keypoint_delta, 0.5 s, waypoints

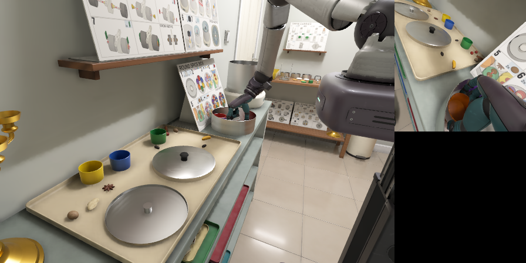R 191 357 917, 3 98 -17, -99 0 -16, 40, tips 16 10 125, 15 83 125, 6 45 62, -10 43 56, -22 41 51. Base. Camera 400, 2 40 92, 100 -4 0

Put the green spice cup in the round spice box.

R500497500510500501490500498t499494500i500508500m500499510r500498506l500498506 B500499500
